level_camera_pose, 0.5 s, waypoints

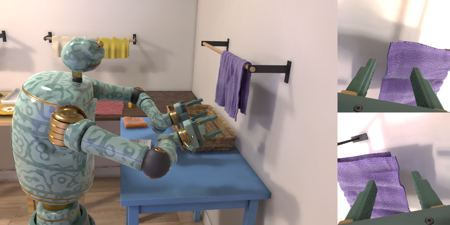R 206 452 1180, 92 -38 14, 37 93 7, 55. L 172 453 1404, 91 -38 14, -38 -92 -6, 55. Base. Camera 715, 1 33 94, 100 -4 0
R551613545592462514537593507055 L543613601591462514462408494055 B500500500

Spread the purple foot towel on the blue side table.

R553611545584448513552585509055 L545612601584447513448415492055
